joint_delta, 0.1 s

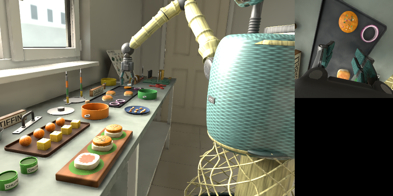R joints 170 38 -27 113 141 46 98, 527 -624 61, 0 1 -100, -96 27 1, 62. Torso joints 475. Camera 639 855 331, -17 -95 -24, -99 16 5

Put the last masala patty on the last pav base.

R497512466459509505482500
